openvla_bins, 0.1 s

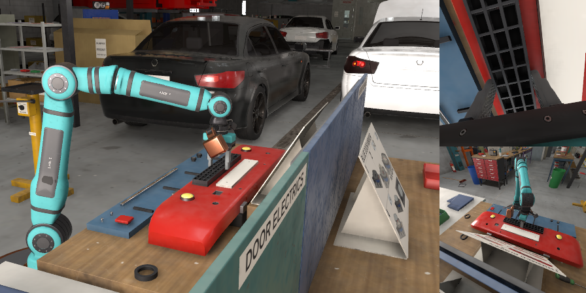R -3 67 1664, -2 96 28, 93 12 -35, 55. Camera 619, 2 -96 -28

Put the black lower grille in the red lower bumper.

128 130 129 128 128 128 105
